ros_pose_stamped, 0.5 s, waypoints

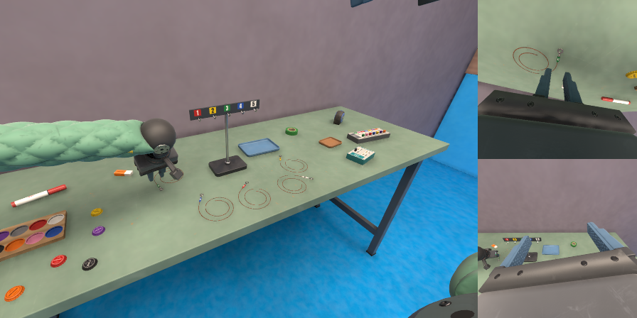R 496 -540 1377, 98 -6 -21, 0 -97 26, 110. L 777 -71 905, 50 10 -86, -20 98 0, 24. Camera 140 -46 1319, 76 -39 -52, -46 -89 0
right_pose: {position: {x: 0.4955, y: -0.5398, z: 1.3769}, orientation: {x: 0.773, y: 0.081, z: 0.621, w: 0.102}}
right_gripper: {position: 0.1100}
left_pose: {position: {x: 0.7773, y: -0.0710, z: 0.9049}, orientation: {x: -0.097, y: 0.959, z: 0.027, w: 0.264}}
left_gripper: {position: 0.0244}

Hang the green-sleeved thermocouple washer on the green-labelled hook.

right_pose: {position: {x: 0.4957, y: -0.5398, z: 1.3768}, orientation: {x: 0.772, y: 0.081, z: 0.622, w: 0.103}}
left_pose: {position: {x: 0.7874, y: -0.0711, z: 0.8633}, orientation: {x: -0.120, y: 0.956, z: 0.032, w: 0.266}}
left_gripper: {position: 0.0162}
